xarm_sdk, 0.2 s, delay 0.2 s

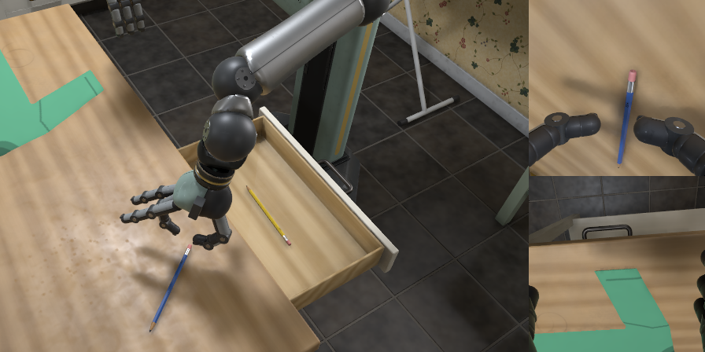R 577 35 1033, 0 0 -100, 0 100 0, 126, tips 0 -75 145, 23 74 147, 0 74 147, -23 74 147. L 689 542 911, 31 -5 -95, -62 75 -24, 24, tips 0 22 129, 23 -102 129, 0 -20 131, -23 -101 131. Camera 937 1043 1709, -42 -52 -75, -83 55 8
right.set_servo_cartesian([576.9, 35.1, 1033.1, -179.8, -0.1, 180.0])
right.set_gripper_position(850)
right.move_thumb(0.0, -75.3, 145.1)
right.move_index(23.0, 73.6, 146.7)
right.move_middle(0.0, 73.6, 146.7)
right.move_ring(-23.0, 73.6, 146.7)
left.set_servo_cartesian([688.7, 542.4, 911.1, -165.6, 11.3, -137.4])
left.set_gripper_position(159)
left.move_thumb(0.0, 21.7, 128.8)
left.move_index(23.0, -102.5, 129.1)
left.move_middle(0.0, -19.6, 130.7)
left.move_ring(-23.0, -100.9, 130.7)

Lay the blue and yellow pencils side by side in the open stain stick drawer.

right.set_servo_cartesian([577.5, 35.3, 1032.6, -179.9, -0.1, 180.0])
left.set_servo_cartesian([707.5, 554.9, 885.2, -165.6, 11.3, -137.3])
left.move_thumb(0.0, 21.8, 128.9)
left.move_index(23.0, -103.1, 128.5)
left.move_middle(0.0, -19.4, 130.8)
left.move_ring(-23.0, -103.2, 128.5)
